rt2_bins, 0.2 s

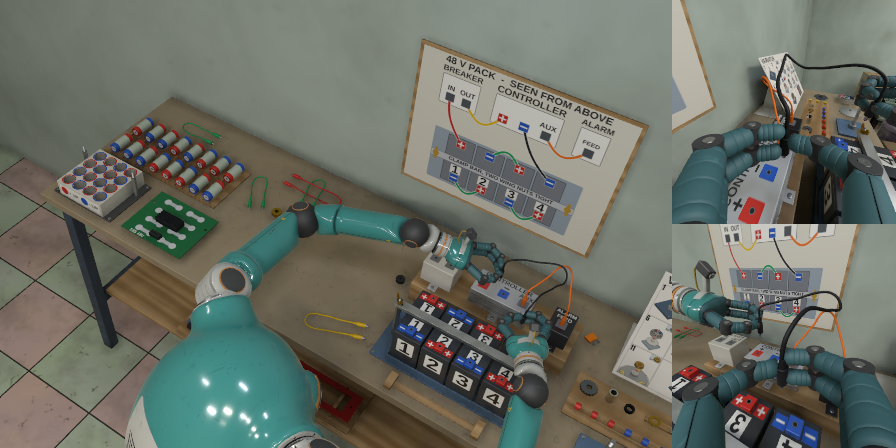R 678 -102 244, 59 79 -18, 81 -59 7, 3, tips 0 -13 128, 12 6 129, -12 8 130. L 716 33 233, 70 -67 -24, -69 -72 1, 4, tips 0 12 131, 12 -7 131, -12 -10 131. Base. Camera -237 -764 1603, 35 59 -73, 89 -46 5

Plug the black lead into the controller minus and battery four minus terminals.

0 137 120 109 128 129 130 255 128 128 128 128 128 128 128 128 128 147 127 109 126 128 134 254 128 128 128 128 128 128 128 128 128 128 128 128
